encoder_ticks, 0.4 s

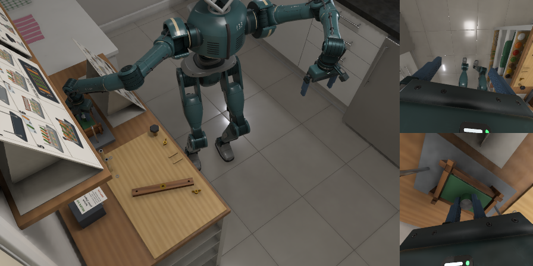R joints 101 45 106 83 79 68 87, 107 -703 95, 0 0 -100, 53 85 0, 25. L joints 129 26 -119 65 124 -97 32, 540 209 391, 0 0 -100, 0 -100 0, 110. Torso joints 406. Base. Camera 1265 -565 1403, -55 21 -81, 35 94 1
3194,2565,3253,2991,2948,2821,3037,25,3512,2348,699,2784,3464,944,2408,110,406,0,0,2048

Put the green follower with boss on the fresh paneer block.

3192,2565,3255,2992,2949,2818,3037,36,3512,2348,699,2784,3464,944,2408,110,406,0,0,2048
